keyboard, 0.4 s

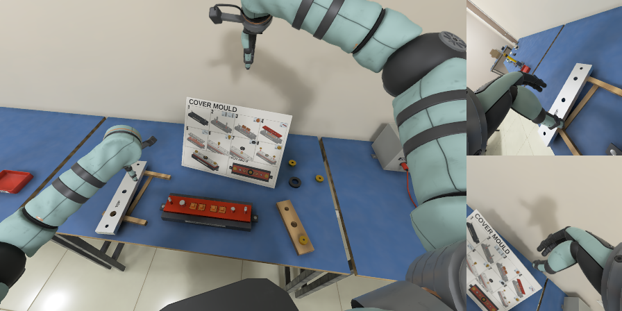R 43 216 532, 0 100 3, 12 -3 99, 18, tips 12 24 105, 20 55 106, 5 55 106. L -330 488 362, -2 100 0, 92 2 -40, 71, tips 13 2 105, 20 -81 105, 5 -81 105. Base. Head -16 45. Camera 648, 1 74 67, 100 -2 0

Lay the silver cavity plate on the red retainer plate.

L> a37 f35 w9 q15
